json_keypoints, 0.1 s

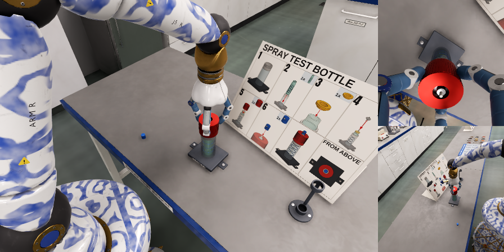R 475 115 149, 0 1 -100, 34 -94 -1, 50, tips 0 -33 146, 29 16 146, -29 16 146. Base. Camera 223 -265 593, 32 63 -71, 87 -49 -4
{"arm": {"points": [475.2, 113.8, 269.1, 463.2, 147.8, 149.4, 486.8, 81.6, 148.8], "thumb": [0.0, -33.1, 146.3], "index": [29.2, 16.1, 146.3], "middle": [-28.5, 16.4, 145.9]}, "base": [0.0, 0.0, 0.000]}

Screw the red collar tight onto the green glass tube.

{"arm": {"points": [475.0, 113.8, 270.3, 479.5, 141.7, 150.4, 470.0, 87.1, 150.1], "thumb": [0.0, -22.5, 143.0], "index": [14.6, 9.1, 141.2], "middle": [-14.8, 8.7, 140.9]}, "base": [0.2, -0.1, 0.000]}
